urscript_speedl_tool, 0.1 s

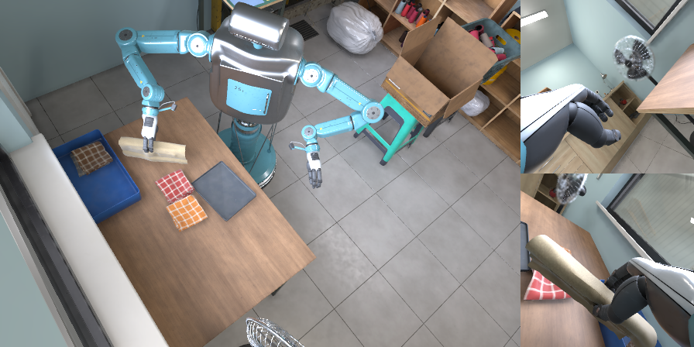R -276 1335 836, -4 97 -24, -12 -25 -96, 27, tips 15 22 124, 21 64 125, 4 64 126. L 423 1391 740, 12 77 -63, -14 64 75, 28, tips 15 -25 125, 21 -68 125, 4 -68 125. Base. Camera 1505, 12 87 48, 99 -13 0

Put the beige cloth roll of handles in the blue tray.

speedl(in_tool([-0.111, 0.039, -0.001, 0.02, -0.10, 0.39]), a=5) # right
rq_move(222) # right
set_thumb([0.000, 0.000, 0.000]) # right
set_index([0.000, 0.000, 0.000]) # right
set_middle([0.000, 0.000, 0.000]) # right
speedl(in_tool([0.000, 0.000, 0.000, 0.00, 0.00, 0.00]), a=5) # left
rq_move(180) # left
set_thumb([0.000, 0.000, 0.000]) # left
set_index([0.000, 0.000, 0.000]) # left
set_middle([0.000, 0.000, 0.000]) # left
set_base([0.000, 0.000, 0.00])
